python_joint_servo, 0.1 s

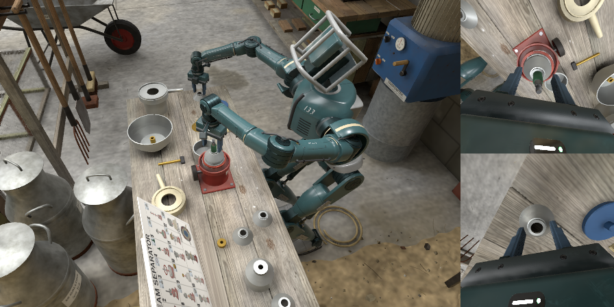R joints 95 73 -111 64 -82 77 -62, 440 -593 762, -1 0 -100, -78 62 1, 50. L joints 110 14 -97 77 -71 92 -72, 496 24 949, 1 -1 -100, 71 -70 1, 60. Torso joints 262. Base. Camera 654 885 1854, -18 -65 -74, -97 25 1
right.servo_j([1.655, 1.276, -1.934, 1.116, -1.424, 1.337, -1.080])
right.gripper.move(0.050)
left.servo_j([1.920, 0.236, -1.699, 1.340, -1.237, 1.598, -1.263])
left.gripper.move(0.060)
torso.move(0.262)
base.move(0.000, 0.000, 0.000)

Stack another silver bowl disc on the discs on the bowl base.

right.servo_j([1.638, 1.274, -1.934, 1.109, -1.416, 1.319, -1.085])
right.gripper.move(0.023)
left.servo_j([1.914, 0.353, -1.708, 1.363, -1.260, 1.613, -1.327])
